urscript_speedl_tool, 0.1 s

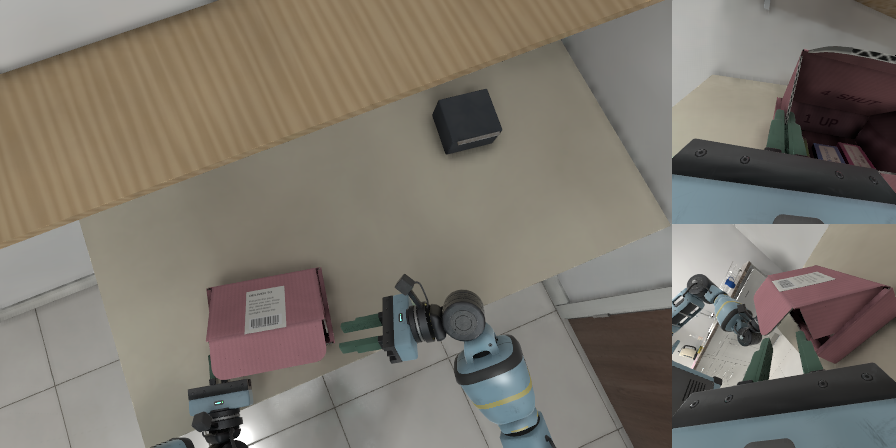R 28 887 12, -92 35 -17, 7 58 81, 34. L -226 969 -2, -17 7 98, 99 1 17, 2. Base. Camera 1069, 1 97 24, 100 -1 0

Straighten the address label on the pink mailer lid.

speedl(in_tool([0.050, -0.014, -0.051, -0.79, -0.57, -1.10]), a=5) # right
rq_move(172) # right
speedl(in_tool([0.000, 0.000, 0.000, 0.00, 0.00, 0.00]), a=5) # left
rq_move(255) # left
set_base([0.000, 0.000, 0.00])
